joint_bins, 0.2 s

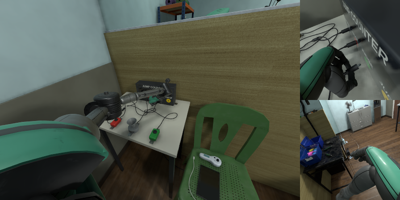R joints 66 112 -19 130 61 -100 136, 382 -500 454, 78 -23 -59, -25 -97 4, 96, tips 15 -12 123, 21 106 124, 4 106 125, -13 107 122, -28 104 102. L joints 78 48 -78 63 39 -86 134, 625 492 33, 35 9 -93, 30 -95 2, 1, tips 20 -36 106, 18 -57 108, 6 -45 62, -10 -43 56, -22 -42 51. Torso joints 227. Base. Head 42 27. Camera 133 61 497, 59 60 -55, 66 -74 -10

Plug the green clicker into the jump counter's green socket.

128 128 128 128 128 128 128 255 128 128 128 128 128 128 128 128 128 128 128 128 128 128 128 131 122 129 116 131 129 115 0 127 128 128 128 128 128 128 128 128 128 128 128 128 128 128 128 128 128 128 128 128
